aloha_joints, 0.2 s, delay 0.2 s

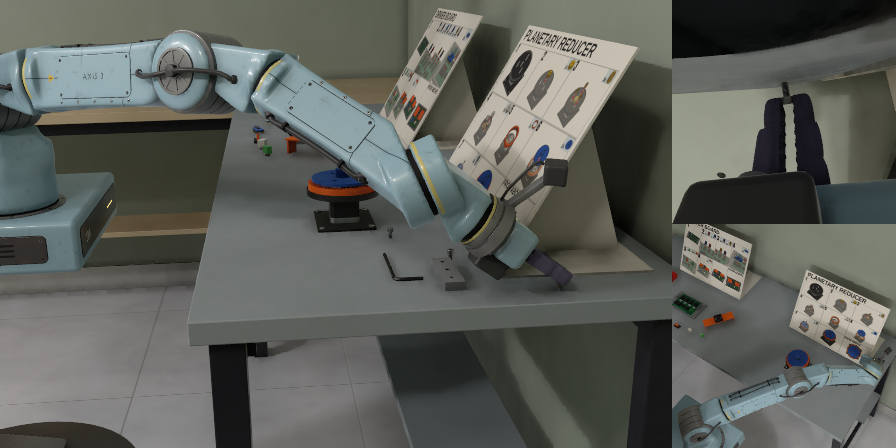R joints 35 78 -10 37 61 44 83, 784 -431 23, 81 2 -58, -3 100 -1, 7. Torso joints 416. Camera 469 -1267 349, 8 95 -29, 100 -9 -2
[0.606, 1.363, -0.167, 0.643, 1.071, 0.769, 1.456, 0.10, 0.416]

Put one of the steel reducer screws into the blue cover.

[0.600, 1.300, -0.178, 0.685, 1.048, 0.796, 1.470, 0.00, 0.417]
